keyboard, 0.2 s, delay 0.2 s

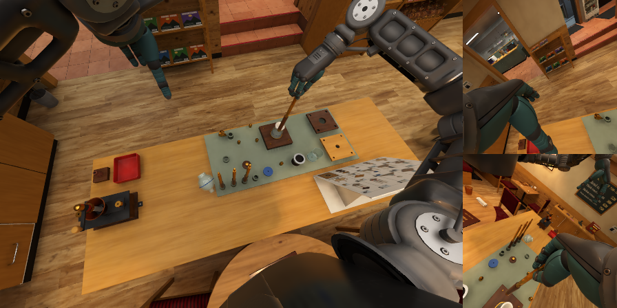R 231 407 397, -1 100 -1, -90 -1 -44, 4, tips 15 36 124, 24 54 126, 7 56 126, -10 43 56. L -158 233 280, 0 100 0, 52 0 -86, 96, tips 15 12 123, 21 -106 124, 4 -106 125, -13 -107 122. Head -31 67. Camera 797, 0 92 39, 100 0 0

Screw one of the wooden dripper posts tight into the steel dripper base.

R> d19 f11 w37 e4 x4
